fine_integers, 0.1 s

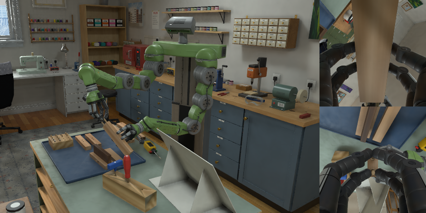R 682 -96 257, -4 33 -94, -100 -5 3, 0, tips 18 -7 146, 18 6 146, -18 11 146, -18 -10 146. L 671 14 165, 100 2 -4, 1 63 77, 42, tips 18 30 145, 18 -29 145, -18 -29 145, -18 30 145. Base. Camera 1688 1002 747, -78 -56 -28, -58 81 2
68164,-9587,25730,-21022,20072,3837,0,1848,-659,14596,1842,646,14577,-1842,1055,14635,-1842,-976,14610,67052,1389,16483,6914,15010,6975,4218,1809,2951,14498,1842,-2867,14466,-1842,-2869,14481,-1842,2957,14540,0,0,0

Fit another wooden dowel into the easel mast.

68157,-9123,25364,-21011,20080,3837,56,1848,-435,14509,1842,315,14427,-1842,625,14419,-1842,-518,14439,67037,1378,16518,6914,15007,6976,2757,1826,-1703,11989,1942,3106,9518,-1742,3180,9631,-1742,-3196,10416,-1,2,1
